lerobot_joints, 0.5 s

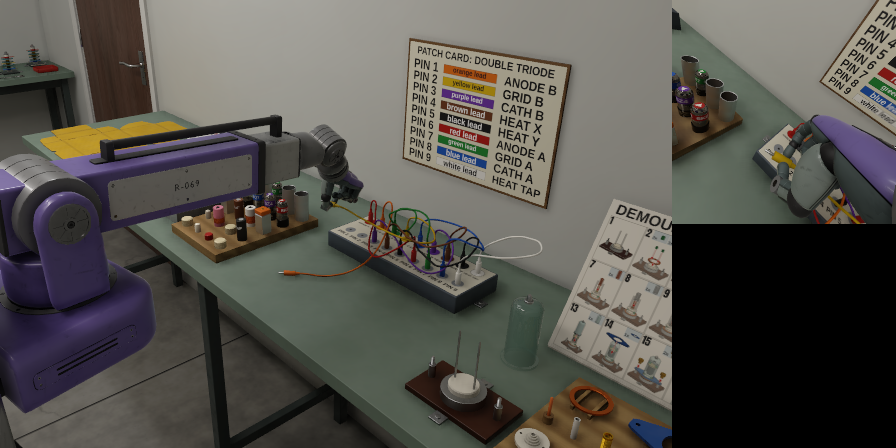R joints 6 86 70 21 -52 -16, 701 8 131, -2 21 -98, 100 10 0, 0, tips 18 37 104, 19 59 103, 7 32 70, -8 28 64, -17 31 57. Torso joints 714. Base. Camera -299 -803 708, 70 56 -43, 63 -78 1
{"j1.pos": 6.2, "j2.pos": 85.8, "j3.pos": 70.1, "j4.pos": 21.2, "j5.pos": -52.5, "j6.pos": -15.8, "grip.pos": 0, "thumb_x.pos": 18.0, "thumb_y.pos": 37.2, "thumb_z.pos": 103.7, "index_x.pos": 19.1, "index_y.pos": 58.8, "index_z.pos": 103.4, "middle_x.pos": 6.6, "middle_y.pos": 32.3, "middle_z.pos": 70.1, "ring_x.pos": -7.6, "ring_y.pos": 28.3, "ring_z.pos": 64.1, "little_x.pos": -17.0, "little_y.pos": 30.9, "little_z.pos": 56.7, "t1.pos": 714.1, "forward.pos": 0.0, "left.pos": 0.0, "turn_left.pos": 0.0}

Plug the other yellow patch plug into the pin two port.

{"j1.pos": 5.6, "j2.pos": 87.8, "j3.pos": 104.7, "j4.pos": 16.5, "j5.pos": -58.0, "j6.pos": -26.5, "grip.pos": 0, "thumb_x.pos": 18.8, "thumb_y.pos": 42.1, "thumb_z.pos": 101.3, "index_x.pos": 20.0, "index_y.pos": 54.4, "index_z.pos": 101.2, "middle_x.pos": 6.6, "middle_y.pos": 32.0, "middle_z.pos": 70.5, "ring_x.pos": -7.8, "ring_y.pos": 28.5, "ring_z.pos": 63.4, "little_x.pos": -16.4, "little_y.pos": 31.0, "little_z.pos": 57.5, "t1.pos": 714.1, "forward.pos": 0.0, "left.pos": 0.0, "turn_left.pos": 0.0}
